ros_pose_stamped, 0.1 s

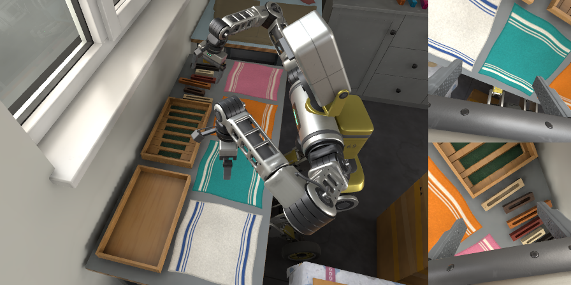R 433 -286 179, 26 -2 -96, 83 -50 24, 110. L 358 187 225, 0 0 -100, 0 -100 0, 110. Base. Camera 393 681 931, 0 -62 -78, -100 0 0
right_pose: {position: {x: 0.4325, y: -0.2859, z: 0.1785}, orientation: {x: 0.858, y: 0.496, z: 0.109, w: 0.076}}
right_gripper: {position: 0.1100}
left_pose: {position: {x: 0.3578, y: 0.1872, z: 0.2252}, orientation: {x: 1.000, y: 0.000, z: 0.000, w: 0.000}}
left_gripper: {position: 0.1100}
base: {forward: 0.0000, left: 0.0000, turn_left: 0.000}

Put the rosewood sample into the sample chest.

right_pose: {position: {x: 0.4345, y: -0.3084, z: 0.1724}, orientation: {x: 0.896, y: 0.421, z: 0.124, w: 0.072}}
left_pose: {position: {x: 0.3579, y: 0.1870, z: 0.2250}, orientation: {x: 1.000, y: 0.000, z: 0.000, w: 0.000}}
base: {forward: -0.0002, left: 0.0000, turn_left: 0.000}
